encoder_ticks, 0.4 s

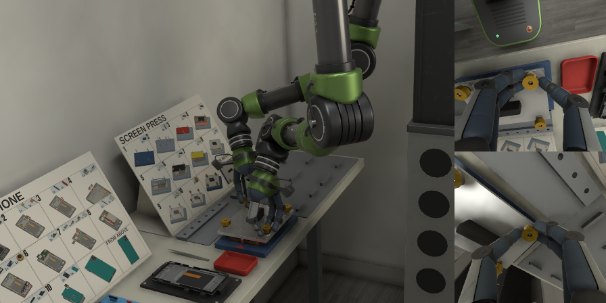R joints -25 6 68 37 -90 65, 394 -5 864, 0 -1 -100, 71 -71 1, 20, tips 0 -22 146, 12 15 147, -12 17 146. L joints -44 -17 91 -35 -95 -58, 277 118 863, 0 0 -100, 27 96 0, 20, tips 0 21 146, 12 -17 146, -12 -16 147. Torso joints 843. Base. Camera -354 1346 1599, 47 -80 -36, -87 -48 -8
1766,2119,2823,2466,1020,2785,20,0,-22,146,12,15,147,-12,17,146,1545,1855,3088,1654,967,1384,20,0,21,146,12,-17,146,-12,-16,147,843,0,0,2048

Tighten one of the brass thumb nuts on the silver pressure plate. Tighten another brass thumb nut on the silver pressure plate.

1748,1996,2962,2476,1426,3323,1,0,4,134,12,-2,139,-12,0,139,1545,1745,3161,1570,1399,910,1,0,-4,134,12,0,140,-12,1,140,843,0,0,2048
